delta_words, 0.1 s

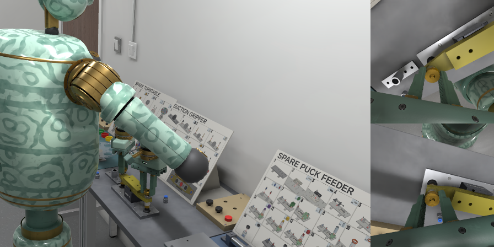R -77 653 1334, 1 100 0, -85 0 52, 25. L -181 653 1504, 0 100 0, -23 0 -97, 25. Base. Camera 741, 2 30 96, 100 -7 0

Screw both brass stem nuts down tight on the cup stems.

R down 2 cw 29 tipleft 1 close 25 L down 2 cw 29 close 25
